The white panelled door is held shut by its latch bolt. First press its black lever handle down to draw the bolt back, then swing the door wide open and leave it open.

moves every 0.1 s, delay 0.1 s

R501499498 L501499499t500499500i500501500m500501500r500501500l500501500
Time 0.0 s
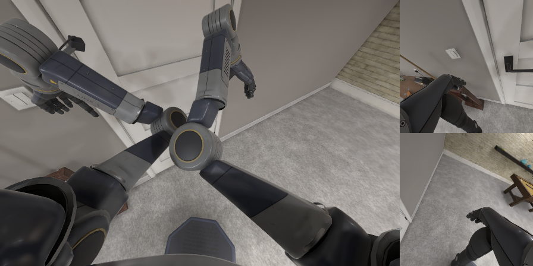C551 R538573364487599511599512511096t515488623i521606624m504606625r487607622l472604602e504556287 L407569334506599512594499465096t515512623i521394624m504394625r487393622l472396602e482572317

R504501498 L501499500500500501500t500491501i500509501m500509500r500509500l500507504
R507502497 L501499502501499503500t500488501i500513501m500512500r500512500l500508504e508503496
R515506495499501500500 L501500506501498507500t500485501i500514501m500512500r500512500e512510492
R524510493499502499500 L501501511501498512500t500487500i500512500m500512500r500512500l501507503
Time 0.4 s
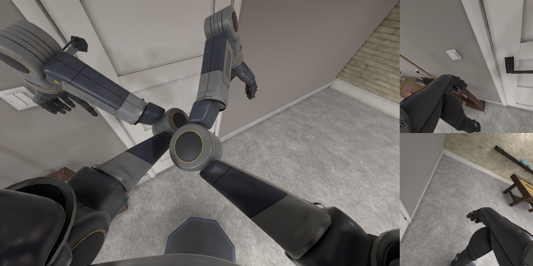C551 R541574364487599510599512511096t515488623i521606624m504606625r487607622l472604602e504557287 L407570336500599513594504467078t515500624i521408626m504405625r487405622l472403606e485574316

R532513490499503498500 L501501517501498515500t500489500i500510500m500512500r500512500l501508503
R537516487499504498500 L502502521501498517500t500493500i500503500m500503500r500507500l500509502
R540518483499504498500 L503504523502499517500t501478497i500511499m500506499r500504500l500507501
R542519480499504497500 L503506525503501517500t500495500i500503500m500502500
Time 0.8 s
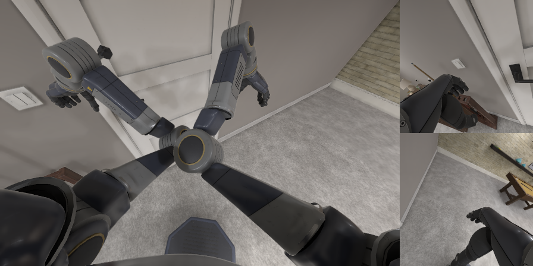C551 R556582358490599509599509505096t515488623i521606624m504606625r487607622l472604602e505564288 L406571345476596514591527469054t515485624i521418626m504415625r488416622l473414609e487588308

R542519477500505496500 L504507525503502515500t501483497i500511499m500508499
R542519474500505496500 L505508526502503513500t499510501i500496500m500501500
R540519472501505497500e506524499 L505509526502505511500
R539519471502505497500 L506510525503507509500t499513501
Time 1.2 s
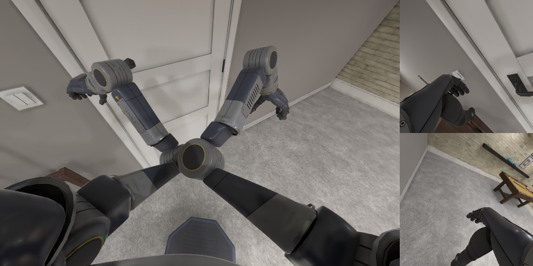C551 R575590348496599510600504498096t515488623i521606624m504606625r487607622l472604602e507573287 L407574357458589519582546466049t515483624i521420625m504419625r488417622l473415609e485600301

R538518469502505496500 L507510525503508508500
R536517467502506495500 L507511524503509506500
R535517465502506495500 L507512523503511504500e498509491
R534516464503505495500 L507512523502512502500e498507493
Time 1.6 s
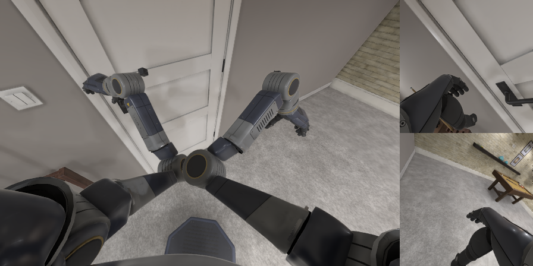C551 R591598334503599513599498490096t515488623i521606624m504606625r487607622l472604602e508583285 L410579369453583529572555457056t515489624i521418625m504418625r488417622l473415609e483606296

R534516463503505495500 L508513523502513501500
R533516462502505495500 L508513522501513500500
R531515461502504495500 L508513522501514499500
R530514461503504495500 L508514521501514498500
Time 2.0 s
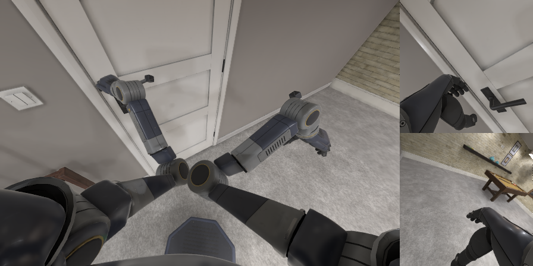C551 R604605320510598516598492483096t515488623i521606624m504606625r487607622l472604602e510590282 L413585379459583538563556446056t515489624i521418625m504418625r488417622l473415609e482609295

R530513460503504494500 L508514520500514497500
R530513459502504494500 L508514519499514496500
R530512459502504495500e515523491 L507514518499514496500
R530511459502504495500e517523492 L506514518499513496500
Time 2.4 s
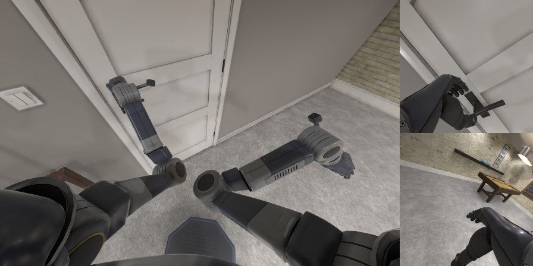C551 R619611300520596520596484477096t515488623i521606624m504606625r487607622l472604602e516602277 L418593390473585545551552432056t515489624i521418625m504418625r488417622l473415609e477610296

R530511458501503494500e517520493 L506515517498512496500
R530510458500503494500e519519494 L505515515498511497500
R529508461499503495500e522518495 L504513512499509497500
R527506465499502496500e525519492 L503512510499507498500
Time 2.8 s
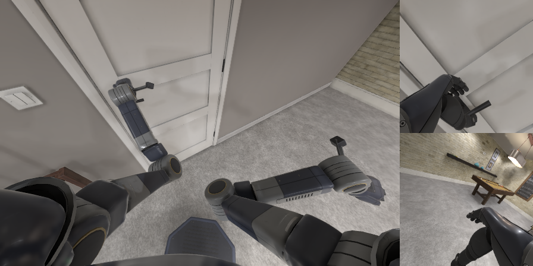C551 R633615282529594519593477472096t515488623i521606624m504606625r487607622l472604602e525610274 L420599397485588546542548423056t515489624i521418625m504418625r488417622l473415609e473609298

R522504473499501497500e525521485 L501509506499504499500
R515502483498501498500e519517486 L500506503
R508501491
hold
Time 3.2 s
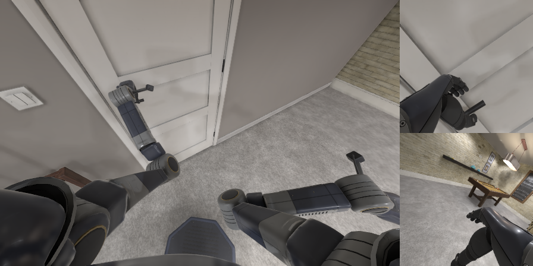C551 R640617274532593517592473472096t515488623i521606624m504606625r487607622l472604602e533617270 L421602400488588546539547421056t515489624i521418625m504418625r488417622l473415609e472609299

L499500499
hold
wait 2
R500500498
L501498498
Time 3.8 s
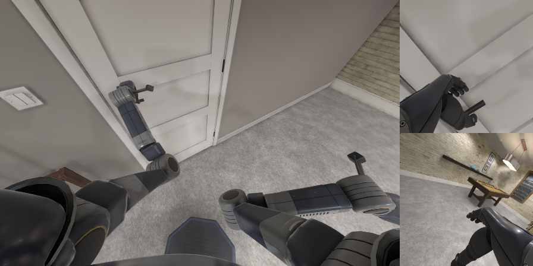C551 R640617274532593516592473472096t515488623i521606624m504606625r487607622l472604602e533617270 L421603399488588546539547421056t515489624i521418625m504418625r488417622l473415609e472609299

hold
hold
L499500499t500498500i500501500r500501500l500501500
L498505501500501500500t500489500i500509500m500509500r500509500l500510500
L497512504t500487500i500512500m500511500r500512500l500512500
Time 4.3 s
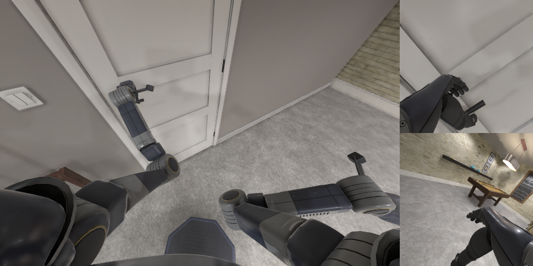C551 R640617274532593516592473472096t515488623i521606624m504606625r487607622l472604602e533617269 L421603399488588546539547421054t515488624i521419625m504418625r488417622l473416609e472609299

L496521509500501499500t500488500i500512500m500512500r500512500l500512500
L495528512500502499500t501497500i500502500m500501500r500506500l500504500
L495532513t502484496i500508498m500504499r500505500l500504500
L496532512t500498500i500503500m500503500
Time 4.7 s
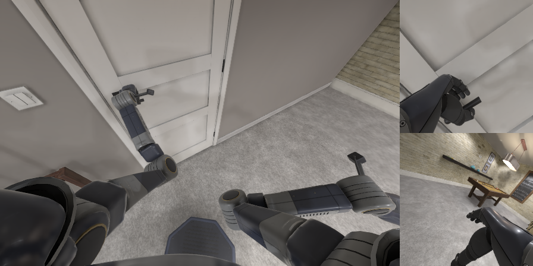C551 R640617274532593516592473472096t515488623i521606624m504606625r487607622l472604602e533617270 L419613404490588546538546420031t515476624i521430625m504429625r488430622l472428609e469611298

L497530511501501500500t501488497i500508498m500505499
L498528509500501501500t499505502i500499501m500501501
L498524505499500503500t500493499i500503500m500501500
L497520502497500505500t502482494i499509498m500505499
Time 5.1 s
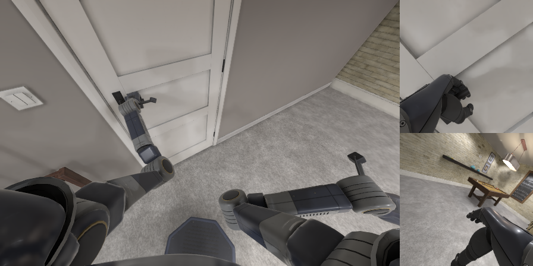C551 R640617274532593516592473472096t515488623i521606624m504606625r487607622l472604602e533617269 L418627409489588545536546419019t516468623i521435625m504433625r488433622l472431609e466612297

L495516499495500509500t500505501i500498500m500500501e502498502
L493514496492500514500m500498501
R500500499 L492517494490500515500i501493502
L490517493490500515500t499506501m500498500
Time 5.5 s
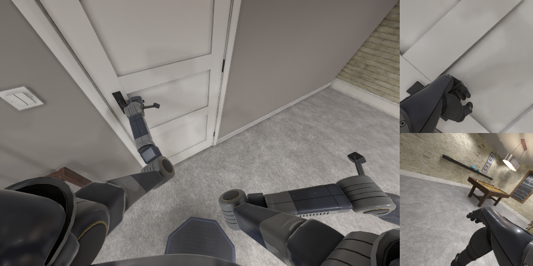C551 R640617274532593517592473472096t515488623i521606624m504606625r487607622l472604602e533617270 L415633409474589537529544415020t516470624i521435625m504434625r488433622l472431609e467612298

L488517492490500516500
L486516492491500516500
L485516491491500515500
L484516490491499513500
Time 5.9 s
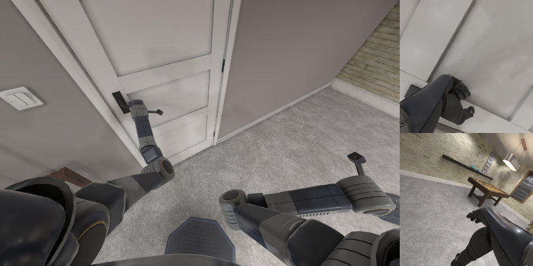C551 R640617274532593517592473472096t515488623i521606624m504606625r487607622l472604602e533618270 L409639406453584526518538409024t515473624i521434625m504434625r488433622l472431609e466613297

L485513491493499511500m499498501
L486511491495499508500
L488509493496499505500
L490508494498499502500m500497501
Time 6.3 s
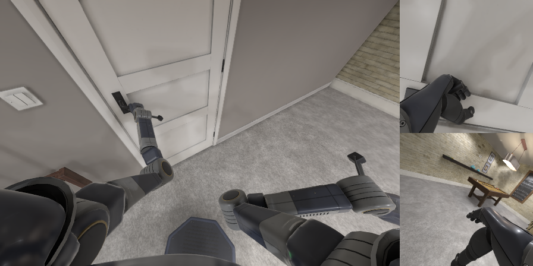C551 R640617274532593516592473472096t515488623i521606624m504606625r487607622l472604602e532617270 L405642403440578518513532406024t515473624i521434625m504434625r488433622l472431609e465613296

L492506495499499500500
hold
hold
hold
